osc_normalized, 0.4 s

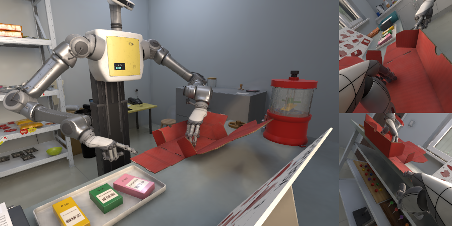R 439 -289 751, 24 16 -96, 80 52 29, 0, tips 29 91 94, 29 155 104, 6 43 70, -11 40 63. L 605 37 817, 1 -2 -100, -32 95 -2, 99, tips 9 7 134, 25 -106 136, 6 -110 135, -12 -109 131. Base. Camera 1114 -642 1165, -68 69 -25, 71 70 0

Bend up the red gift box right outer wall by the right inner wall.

[0.218, 0.034, 0.000, 0.039, -0.052, -0.063, 1.00, 0.000, 0.000, 0.000, 0.000, 0.000, 0.000, 0.000, 0.000, 0.000, 0.000, 0.000, 0.000, 0.001, 0.002, -0.001, 0.000, 0.000, 0.000, -0.62, 0.000, 0.019, -0.002, 0.000, -0.010, -0.003, 0.000, -0.009, 0.000, 0.000, 0.000, 0.000, 0.000, 0.000, 0.000]
